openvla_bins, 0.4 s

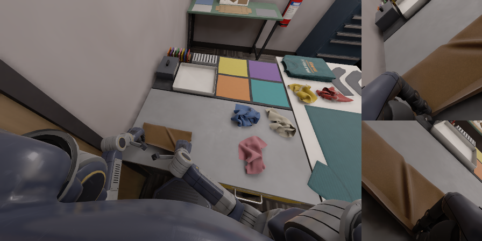R -5 173 670, -1 56 83, 12 -82 56, 0, tips 15 42 125, 21 52 126, 4 49 125, -13 47 122, -27 49 109. L -219 116 709, -1 56 83, -21 81 -54, 0, tips 15 -37 125, 21 -50 126, 7 -49 125, -13 -47 122, -27 -49 109. Base. Head 12 58. Camera 1462, 0 -53 -85

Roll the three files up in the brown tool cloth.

127 137 139 128 128 128 0 128 128 128 128 128 128 128 128 128 128 128 128 128 128 128 128 136 138 128 128 128 0 128 128 128 128 128 128 128 128 128 128 128 128 128 128 128 128 128 128 128 128
